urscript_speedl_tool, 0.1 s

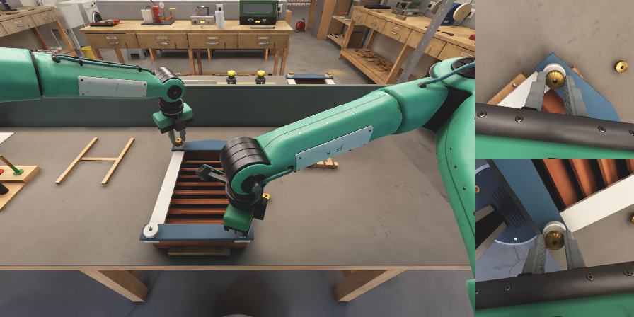R 13 437 223, 0 100 1, 31 -1 95, 25. L -209 433 543, -10 99 12, 77 0 64, 25. Base. Head 0 44. Camera 541, 0 70 72, 100 0 0

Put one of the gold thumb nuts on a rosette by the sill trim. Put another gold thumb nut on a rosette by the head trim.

speedl(in_tool([0.000, 0.000, 0.000, 0.00, 0.00, 0.00]), a=5) # right
rq_move(255) # right
speedl(in_tool([0.000, 0.000, 0.000, 0.00, 0.00, 0.00]), a=5) # left
rq_move(254) # left
set_base([0.000, 0.000, 0.00])
set_head([0.00, 0.00])
